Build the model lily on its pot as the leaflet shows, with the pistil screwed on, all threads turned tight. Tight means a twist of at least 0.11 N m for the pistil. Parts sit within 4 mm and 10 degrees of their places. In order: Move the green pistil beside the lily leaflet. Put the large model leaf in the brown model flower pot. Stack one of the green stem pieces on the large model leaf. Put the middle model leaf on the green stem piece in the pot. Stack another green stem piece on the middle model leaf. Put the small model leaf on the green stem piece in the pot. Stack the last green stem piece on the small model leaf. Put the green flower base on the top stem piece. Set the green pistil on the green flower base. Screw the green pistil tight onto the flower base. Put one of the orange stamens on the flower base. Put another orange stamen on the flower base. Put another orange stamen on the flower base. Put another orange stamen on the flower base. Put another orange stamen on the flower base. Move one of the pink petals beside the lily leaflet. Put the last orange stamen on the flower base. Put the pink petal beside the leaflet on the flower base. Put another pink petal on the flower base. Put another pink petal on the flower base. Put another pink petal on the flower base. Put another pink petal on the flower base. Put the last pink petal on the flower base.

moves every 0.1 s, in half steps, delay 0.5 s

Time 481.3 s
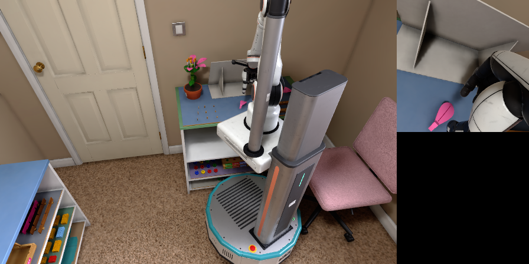C542 R566720596490599489515513598033t521529677i521604678m509562606r486557593l470555585e570569508

R505524507507444501500
R503528506506444503500
R503530503504446501500
R503532503506446503500
R503530500506452503500
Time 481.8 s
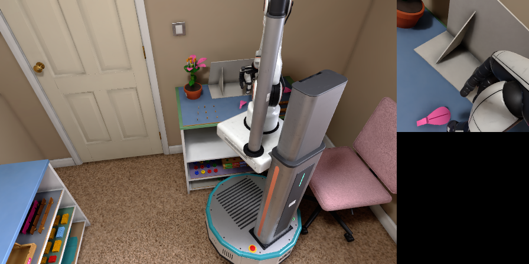C542 R568725599501600493457507590033t521529677i521604678m509562606r486557593l470555585e576573519

R501526499503460503500
R500516500501474501500
R501508499
hold
hold
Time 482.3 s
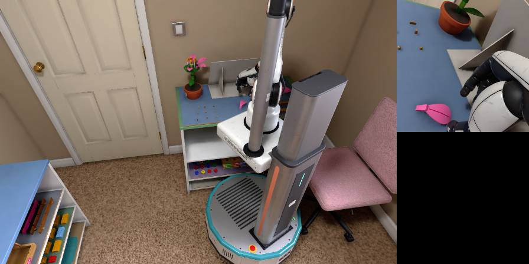C542 R568733601502600499418502557033t521529677i521604678m509562606r486557593l470555585e583581532

R500498500501500501500
hold
R499500499500500500500
hold
R500502497
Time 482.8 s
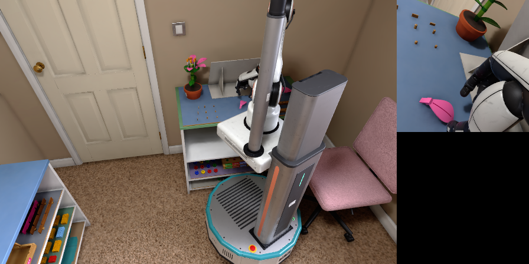C542 R568736600501600500411501546033t521529677i521604678m509562606r486557593l470555585e585584535

R500520497
R498540496501502499500
R498548496
R500540497
R501530499
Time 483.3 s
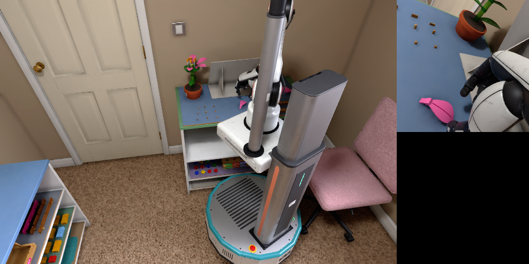C542 R568736601500600500411500546033t521529677i521604678m509562606r486557593l470555585e585584535

R500522497
hold
R499502499
hold
Rt500504500i500497500
